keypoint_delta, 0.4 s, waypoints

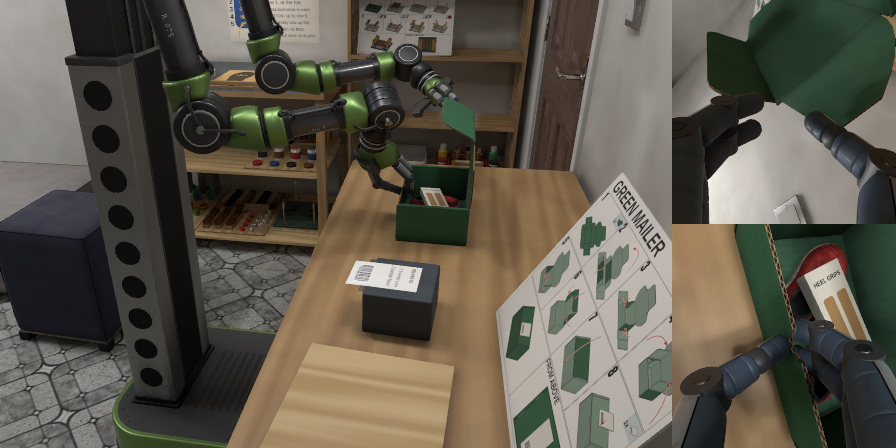R 139 511 1207, 50 82 28, 85 -40 -35, 0, tips 0 -4 142, 12 9 147, -12 9 146. L 279 368 1354, 21 8 -97, 71 67 21, 32, tips 0 25 146, 12 -23 147, -12 -25 147. Base. Camera 1378, -1 44 90, 100 1 0

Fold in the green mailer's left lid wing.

R501508500497502498497503498t500517491i500478489m500481492 L526503536489519504523529505t500494500i500508500m500507500 B500500500
